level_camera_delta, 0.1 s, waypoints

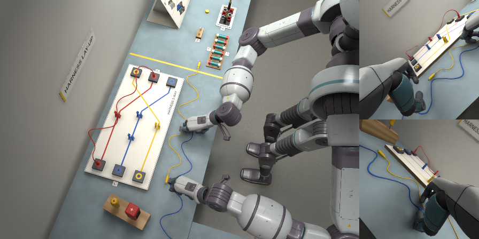R 119 1494 612, -14 99 10, -99 -14 1, 13, tips 24 35 132, 26 82 135, 9 55 93. L 61 1405 300, -17 98 -4, 88 14 -45, 14, tips 24 -34 133, 26 -82 135, 9 -55 93. Base. Camera 1495, 4 91 41, 100 -4 0

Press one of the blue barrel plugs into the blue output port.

R500504500500501500496t500503501i500496500m500500500 L500500499501499499501t500501501i500500500m500500500 B500500500
